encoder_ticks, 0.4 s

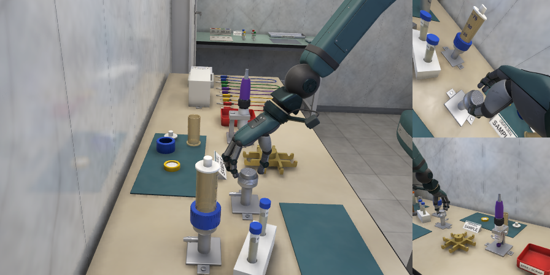R joints -19 27 117 -1 0, 564 191 100, 0 0 -100, 94 33 0, 48, tips 15 15 125, 21 78 126, 4 78 125. Torso joints 588. Base. Camera 591 935 514, 9 -91 -41, -99 -12 4
1831,2360,3380,2033,2048,48,15,15,125,21,78,126,4,78,125,588,0,0,2048

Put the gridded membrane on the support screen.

1846,2319,3348,2105,2049,55,15,9,124,21,85,125,4,85,125,588,0,0,2048
